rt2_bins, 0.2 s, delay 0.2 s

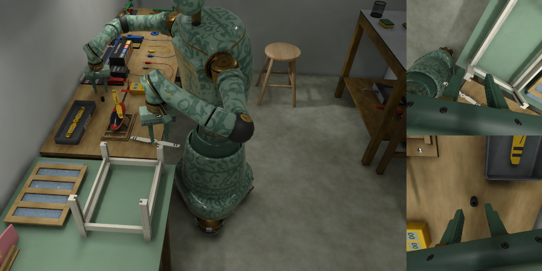R 504 -257 824, 0 0 -100, 97 -23 0, 38. L 417 362 983, 0 1 -100, 98 -18 0, 38. Base. Camera 681 1242 1768, -33 -68 -65, -91 42 2

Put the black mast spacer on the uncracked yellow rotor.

0 128 128 116 128 128 128 167 128 128 128 128 128 128 168 128 128 128
